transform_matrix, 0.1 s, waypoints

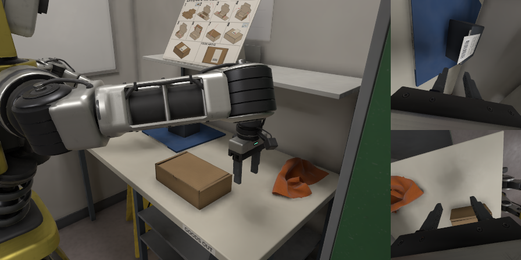R 509 -261 127, 3 0 -100, -100 0 -3, 66. L 626 268 111, 83 -21 -52, 53 1 85, 36. Base. Camera -61 -666 550, 62 68 -39, 74 -68 0
right matrix: -0.002 -1.000 0.030 0.509 -1.000 0.002 -0.001 -0.261 0.001 -0.030 -1.000 0.127; gripper: 0.066
left matrix: 0.171 0.530 0.831 0.626 0.979 0.006 -0.205 0.268 -0.114 0.848 -0.517 0.111; gripper: 0.036
base: 0.000 0.000 0.000

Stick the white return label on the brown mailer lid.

right matrix: -0.004 -0.999 0.034 0.509 -1.000 0.004 0.007 -0.261 -0.007 -0.034 -0.999 0.127
left matrix: 0.184 0.459 0.869 0.640 0.977 0.015 -0.214 0.291 -0.111 0.888 -0.445 0.112
